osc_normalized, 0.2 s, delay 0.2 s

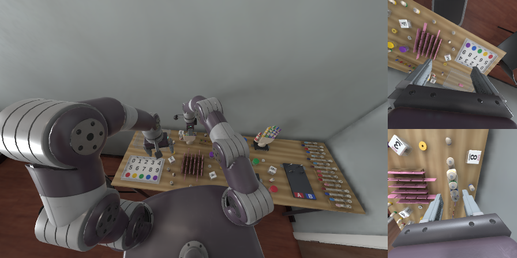R 562 -67 165, -1 -1 -100, 100 -6 -1, 48. L 336 101 330, 0 0 -100, 0 100 0, 94. Base. Camera 18 -10 898, 60 -9 -79, -15 -99 0

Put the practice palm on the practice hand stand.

[0.000, 0.000, 0.000, 0.000, 0.000, 0.000, -0.01, 0.000, 0.000, 0.000, 0.000, 0.000, 0.000, -1.00, 0.000, 0.000, 0.000]
